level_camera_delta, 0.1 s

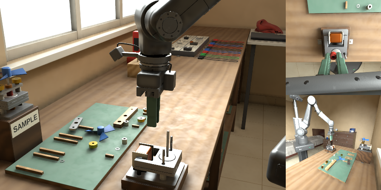R 24 297 641, -1 100 0, 27 0 96, 14. Base. Camera 466, 0 35 94, 100 0 0

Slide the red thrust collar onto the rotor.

R533494497499508499486 B500500500
